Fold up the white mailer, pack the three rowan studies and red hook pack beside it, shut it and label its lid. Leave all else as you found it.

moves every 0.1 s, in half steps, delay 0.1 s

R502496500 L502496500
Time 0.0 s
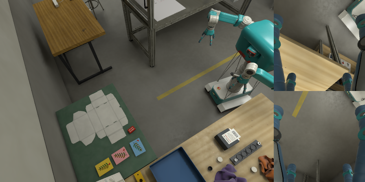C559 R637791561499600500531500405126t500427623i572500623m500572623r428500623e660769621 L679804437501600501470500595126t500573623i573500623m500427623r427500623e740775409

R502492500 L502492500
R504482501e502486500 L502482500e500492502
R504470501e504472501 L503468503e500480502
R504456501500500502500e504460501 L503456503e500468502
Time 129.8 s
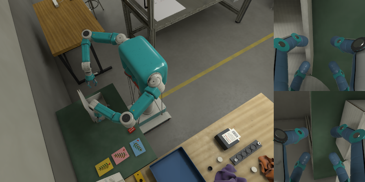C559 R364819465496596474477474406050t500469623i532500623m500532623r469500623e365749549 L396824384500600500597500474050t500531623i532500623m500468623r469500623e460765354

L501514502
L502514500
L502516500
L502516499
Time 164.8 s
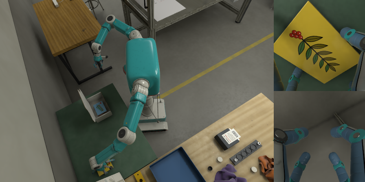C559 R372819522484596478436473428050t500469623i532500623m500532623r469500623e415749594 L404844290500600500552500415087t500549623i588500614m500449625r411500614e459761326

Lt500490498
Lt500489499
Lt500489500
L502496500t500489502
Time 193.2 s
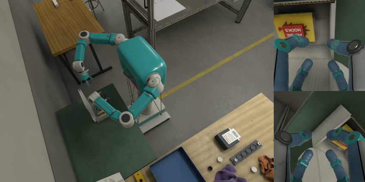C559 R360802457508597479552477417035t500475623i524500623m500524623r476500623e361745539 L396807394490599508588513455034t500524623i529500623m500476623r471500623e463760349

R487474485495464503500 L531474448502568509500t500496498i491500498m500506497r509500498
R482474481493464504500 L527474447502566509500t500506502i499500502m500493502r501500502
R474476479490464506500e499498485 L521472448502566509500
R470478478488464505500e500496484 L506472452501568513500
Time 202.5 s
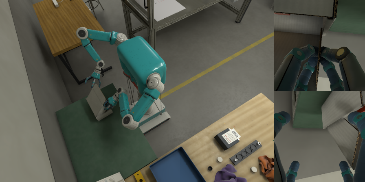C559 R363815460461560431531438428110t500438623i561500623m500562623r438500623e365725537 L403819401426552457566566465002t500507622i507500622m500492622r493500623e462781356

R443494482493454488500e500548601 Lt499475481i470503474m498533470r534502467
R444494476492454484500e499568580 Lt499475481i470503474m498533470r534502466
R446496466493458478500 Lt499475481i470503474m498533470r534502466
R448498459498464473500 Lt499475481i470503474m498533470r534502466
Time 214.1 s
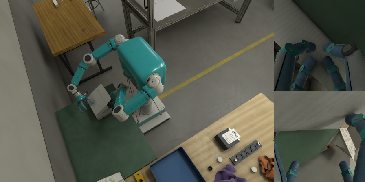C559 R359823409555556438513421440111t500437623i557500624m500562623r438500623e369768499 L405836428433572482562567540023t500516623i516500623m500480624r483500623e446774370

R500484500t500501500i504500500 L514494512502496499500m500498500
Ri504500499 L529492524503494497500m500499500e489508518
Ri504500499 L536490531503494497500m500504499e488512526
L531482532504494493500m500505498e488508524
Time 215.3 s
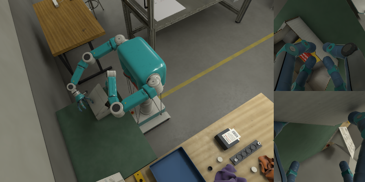C559 R359821409554556437513421440110t500439623i562500623m500562623r438500623e368767499 L408800445481597511580509559019t500516623i516500623m500484623r483500623e441761373

L477438509522502470500
L495478505507500489500
hold
hold
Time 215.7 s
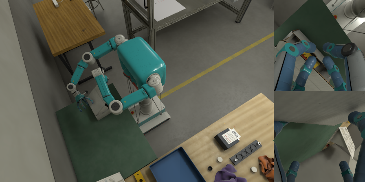C559 R359821409554556437513421440110t500439623i562500623m500562623r438500623e368767499 L404790447499597525580486558019t500516623i516500623m500484623r483500623e440759375

hold
hold
L504500499
hold
hold
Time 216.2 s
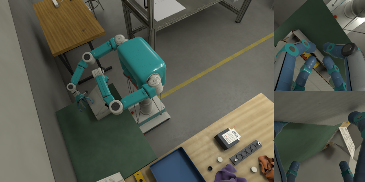C559 R359821409554556437513421440110t500439623i562500623m500562623r438500623e368767499 L404790446498597524580487558019t500516623i516500623m500484623r483500623e440759375

hold
Re506498493 L499512498506504493500
L496526493509506488500
L496530493510506486500
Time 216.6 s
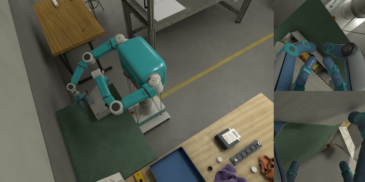C559 R359821409554556437513421440110t500439623i562500623m500562623r438500623e369767499 L404793446503596528581481556019t500516623i516500623m500484623r483500623e441761374

L499532496507506489500
L502528500500504502500
L507528504493500513500
L509530504489500518500m500497501
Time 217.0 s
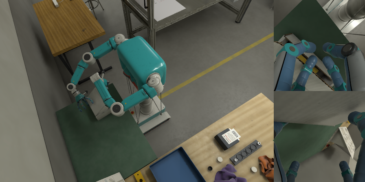C559 R359821409554556437513421440110t500439623i562500623m500562623r438500623e369767499 L404800445504596528582480554017t500516623i516500623m500487622r483500623e442765374

L507530504487500519500
L502530500484498523500m500494502
L498530500481498528500m500493502
Rt500499501 L495528497480500530500m500492503
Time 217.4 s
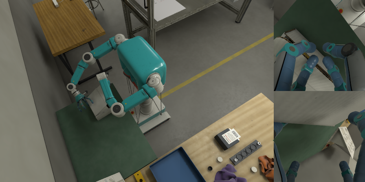C559 R359821409554556437513421440110t500439623i562500623m500562623r438500623e369767499 L404807445487598516583502555014t500516623i516500623m500490620r483500623e442766373

L489528493480500530500m500490504
L486528490483500527500m500486506
Rt500499500 L484528488487500521500m500481508
L481528485487498518500m500476510
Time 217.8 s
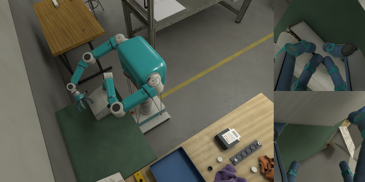C559 R358821409553556437514420441109t500439624i562500623m500562623r438500623e369767498 L402813444469595505582524553005t500516623i516500623m500498615r483500623e442766374

Rt500498499 L477526484489498518500m500472512
L472526481490498514500m500468513
L470522478494500509500m500465513r501500501
L470512480503500495500m500468509
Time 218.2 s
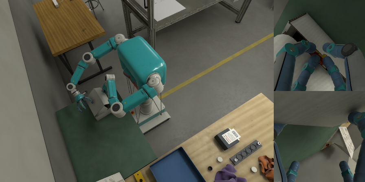C559 R358820409554556437514420441111t500438623i561500623m500562623r438500623e369767498 L398819441460592499579535551018t500516623i516500623m500485623r483500623e442768374

L470502480510500484500
L479496487509500488500
R508506502 Lm500485502r500500499
Ri503500501 Lm500491500
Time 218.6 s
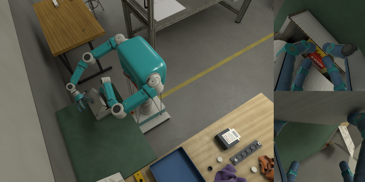C559 R358820409554556437513420441111t500438623i560500623m500562623r438500623e369767498 L394820439467594504581526553033t500516623i516500623m500470628r484500624e443769373

Lm500496500
Lm500499499r499500500
R505510503500502500500i503500500 L502502500497498505500m500501499
R501518504500504502500i504500499 L506508501490500514500m500503499
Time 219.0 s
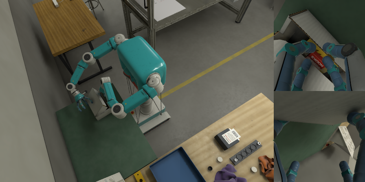C559 R358820409554555437512420441110t500438623i561500624m500562623r438500623e369767498 L394820439466594503580528553030t500516623i516500623m500473626r484500623e443769373

R499522506501506502500 L508514502487500519500m500503499
R497524505501506502500 L506516501487500521500m500503499e496502507
R497520505501504502500i499500500 L504512501490500516500m500502499
Ri497500501 Lm500501500
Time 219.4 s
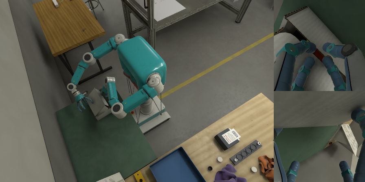C559 R357824409552555435509421440110t500439623i567500622m500562623r438500623e369769499 L395823439453588495576543549021t500516623i516500623m500482623r484500623e443770374

Ri495500501
R499506504499500504500i494500501 Lm500499501
Ri493500501
Ri492500501
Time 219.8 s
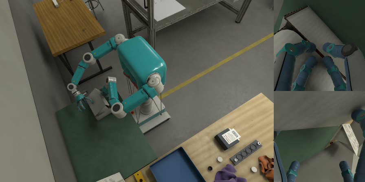C559 R357824410552556435509421440110t500438623i565500622m500562623r438500623e369769500 L395823439453588495576544549018t500516623i516500623m500485623r484500623e443770374

R501504502i493500502 Lm500496501
Ri493500502 L497498497
R502504500 L488502491498500501500m500495502
L481504487497498503500
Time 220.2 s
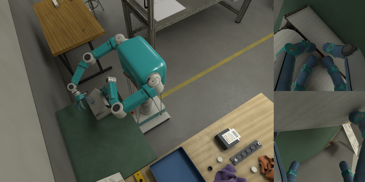C559 R357824410551556435509421440110t500438623i562500623m500562623r438500623e369769500 L394824438452588494575544548016t500516623i516500623m500487622r484500623e443770374

R502508500 L486506490497498505500m500493503
R502512500 L497508497496500507500m500492503
R504514501t500500499 L502510500496500507500m500491503
R504518501 L502510500494500507500
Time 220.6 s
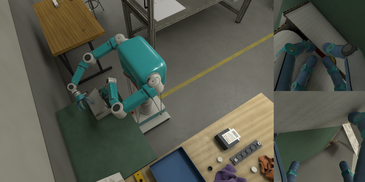C559 R357825410552555435509421440110t500439623i562500623m500562623r438500623e369770499 L393826438448585492573549547017t500516623i516500623m500486623r484500623e443771375

R504522501 L503506503494500509500m500491502
R504526501t500499500 L507500506496498507500
R502528500 L516494510500498502500m500491502
R500528500t500498500i492500502 L523490514500500498500m500491502
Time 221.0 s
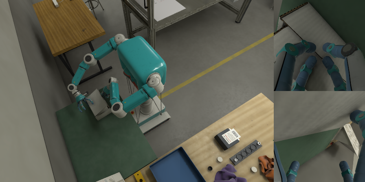C559 R357827409552555435509421440109t500440623i565500622m500562623r438500623e371772497 L395827439445582489571554546021t500516623i516500623m500482624r484500623e442773376

R500524500 L527486517503500497500
R500518500t500498500i490500502 L528486519503500495500m500502499e494492507
R500518500i489500502 L526486519m500506499
R500518500i488500502 L523486514503500497500
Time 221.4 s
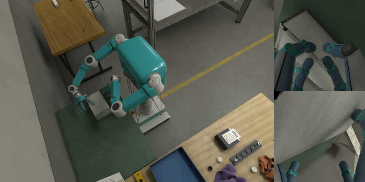C559 R357831409552555435509421440110t500438623i566500622m500562623r438500623e373775495 L401824443447584490572551547024t500516623i516500623m500479624r484500623e441772378

Ri487500503 L515492508
Ri485500503 Lm500502499
hold
Ri484500503
Ri483500503
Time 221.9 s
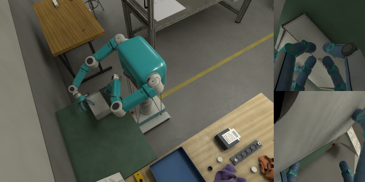C559 R357831409552555435508421440111t500438623i566500622m500562623r438500623e373775495 L403823444448585491573550548020t500516623i516500623m500483623r484500623e441772378

Ri482500503
Rt500499501i481500503
Ri480500503
hold
Rt500499500i482500503
Rt500503500i487500503m500494501r506500501
Rt500507501i484500503m500488502r512500502
Rt500509501i482500503m500486502r514500502 L500496502
Ri484500503m500491501r509500501 L498496501
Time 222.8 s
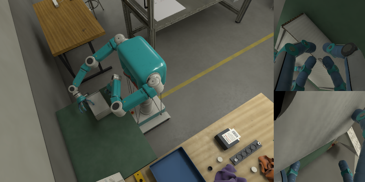C559 R357831409552555435508421440101t500441624i566500622m500555624r445500624e373775495 L403823444448585491573550548020t500516623i516500623m500483623r484500623e441772378

Rt500502500i487500502m500499500r501500500
Rt500498499i489500501m500505499r495500499
Rt500494498i494500500m500510498r489500498
Rt500493498i495500501m500511498r489500498
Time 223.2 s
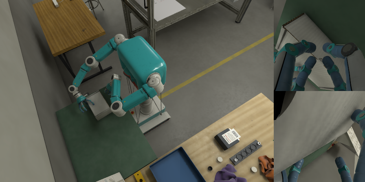C559 R357831409553555435508421439094t500445624i566500622m500552625r448500624e373775495 L402823444448585491573550548020t500516623i516500623m500483623r484500623e441772378

Ri494500502r492500499
Rt500497500i493500503
Ri491500503 L502498500
R500508502i490500503
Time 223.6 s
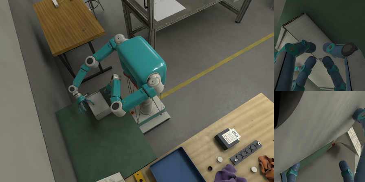C559 R357831409552555435508421439110t500439623i567500622m500561623r439500623e373775495 L402823444448585491573550548020t500516623i516500623m500483623r484500623e441772378

R498498501i489500503
R493486502i488500503
R489474503i488500503
R491468502i493500501
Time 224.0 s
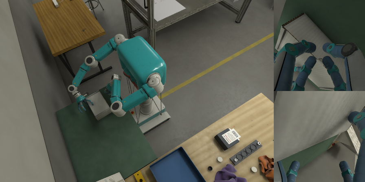C559 R355829410551556435510421439110t500438623i557500624m500562623r439500623e372773496 L402823444448585491573550548020t500516623i516500623m500483623r484500623e441772378

R493464502i502500499
R493466502i506500498
R496478501
Ri504500499
